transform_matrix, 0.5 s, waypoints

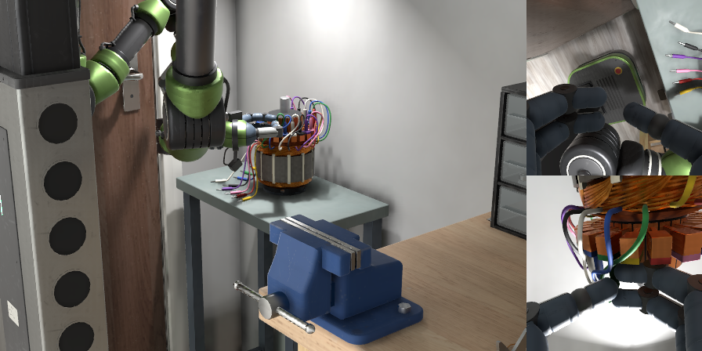R 484 130 172, 100 7 0, -7 100 0, 0, tips 0 -6 128, 12 9 133, -12 4 130. L 334 272 209, -18 8 -98, 86 -47 -19, 13, tips 0 16 130, 12 -14 131, -12 -14 131. Base. Camera -618 -1354 672, 55 77 -32, 81 -59 -1
right matrix: 0.005 -0.066 0.998 0.484 0.001 0.998 0.065 0.130 -1.000 0.001 0.005 0.172; gripper: 0.000; thumb: 0.000 -0.006 0.128; index: 0.012 0.009 0.133; middle: -0.012 0.004 0.130
left matrix: 0.474 0.863 -0.175 0.334 0.880 -0.467 0.080 0.272 -0.013 -0.193 -0.981 0.209; gripper: 0.013; thumb: 0.000 0.016 0.130; index: 0.012 -0.014 0.131; middle: -0.012 -0.014 0.131
base: 0.000 0.000 0.000

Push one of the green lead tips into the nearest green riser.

right matrix: -0.002 -0.067 0.998 0.483 0.000 0.998 0.067 0.130 -1.000 0.000 -0.001 0.163; thumb: 0.000 0.015 0.109; index: 0.012 -0.013 0.116; middle: -0.012 -0.013 0.117
left matrix: 0.474 0.863 -0.176 0.334 0.880 -0.468 0.080 0.272 -0.013 -0.193 -0.981 0.209; index: 0.012 -0.015 0.131; middle: -0.012 -0.015 0.131
